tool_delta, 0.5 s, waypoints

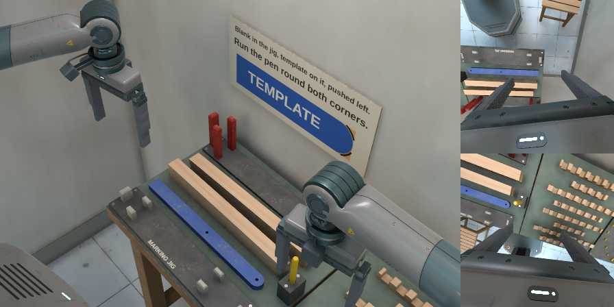R 146 858 504, 0 100 0, 79 0 -61, 128. L -242 806 865, 0 100 0, -79 0 61, 128. Base. Camera 1861, 0 72 70, 100 1 0

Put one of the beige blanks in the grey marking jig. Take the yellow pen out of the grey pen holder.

R501500500 L499501500 B513604396
